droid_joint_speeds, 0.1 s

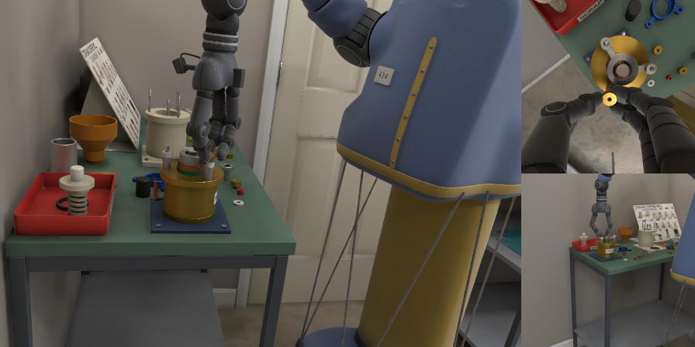R joints 127 14 -120 113 -58 25 -29, 656 34 159, 0 0 -100, -82 -58 0, 12, tips 0 -19 176, 15 17 177, -15 14 177. Torso joints 625. Camera 1015 742 400, -53 -78 -33, -85 52 13

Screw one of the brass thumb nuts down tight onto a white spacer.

[-0.07, 0.04, 0.10, 0.01, -0.14, -0.04, 1.79, 1.00, 0.000, 0.000, 0.000, 0.000, 0.000, 0.000, 0.000, 0.000, 0.000, -0.006]
